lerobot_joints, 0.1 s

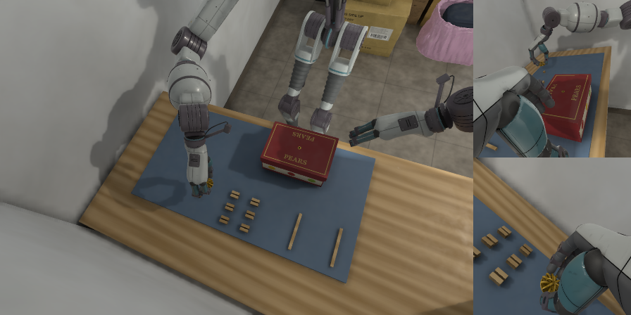R joints 63 29 -48 98 35 -73 26, 774 -56 112, 1 0 -100, 93 37 1, 34, tips 22 31 153, 30 85 155, 6 85 154. L joints 59 103 -68 132 132 -26 -45, 402 331 203, -8 -34 -94, -73 66 -18, 75, tips 21 -10 153, 30 -106 155, 5 -106 154. Torso joints 511. Base. Camera 929 300 965, -30 -34 -89, -55 83 -13
{"right_j1.pos": 62.6, "right_j2.pos": 28.8, "right_j3.pos": -48.0, "right_j4.pos": 97.7, "right_j5.pos": 35.0, "right_j6.pos": -72.9, "right_j7.pos": 26.3, "right_grip.pos": 28, "right_thumb_x.pos": 21.7, "right_thumb_y.pos": 30.7, "right_thumb_z.pos": 152.9, "right_index_x.pos": 29.8, "right_index_y.pos": 85.0, "right_index_z.pos": 154.6, "right_middle_x.pos": 5.7, "right_middle_y.pos": 84.9, "right_middle_z.pos": 154.1, "left_j1.pos": 59.4, "left_j2.pos": 103.3, "left_j3.pos": -68.5, "left_j4.pos": 132.2, "left_j5.pos": 132.2, "left_j6.pos": -26.5, "left_j7.pos": -45.4, "left_grip.pos": 63, "left_thumb_x.pos": 21.0, "left_thumb_y.pos": -10.3, "left_thumb_z.pos": 153.3, "left_index_x.pos": 29.6, "left_index_y.pos": -105.7, "left_index_z.pos": 154.6, "left_middle_x.pos": 5.5, "left_middle_y.pos": -105.6, "left_middle_z.pos": 154.2, "t1.pos": 510.6, "forward.pos": 0.0, "left.pos": 0.0, "turn_left.pos": 0.0}

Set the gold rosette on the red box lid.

{"right_j1.pos": 62.1, "right_j2.pos": 28.0, "right_j3.pos": -48.9, "right_j4.pos": 104.9, "right_j5.pos": 34.4, "right_j6.pos": -78.2, "right_j7.pos": 28.8, "right_grip.pos": 15, "right_thumb_x.pos": 22.7, "right_thumb_y.pos": 43.7, "right_thumb_z.pos": 150.4, "right_index_x.pos": 29.8, "right_index_y.pos": 77.6, "right_index_z.pos": 152.6, "right_middle_x.pos": 5.8, "right_middle_y.pos": 81.1, "right_middle_z.pos": 153.1, "left_j1.pos": 59.4, "left_j2.pos": 103.3, "left_j3.pos": -68.4, "left_j4.pos": 132.2, "left_j5.pos": 132.1, "left_j6.pos": -26.5, "left_j7.pos": -45.3, "left_grip.pos": 63, "left_thumb_x.pos": 21.2, "left_thumb_y.pos": -10.2, "left_thumb_z.pos": 153.4, "left_index_x.pos": 29.6, "left_index_y.pos": -105.1, "left_index_z.pos": 154.5, "left_middle_x.pos": 5.5, "left_middle_y.pos": -105.4, "left_middle_z.pos": 154.2, "t1.pos": 510.4, "forward.pos": 0.0, "left.pos": -0.1, "turn_left.pos": 0.0}
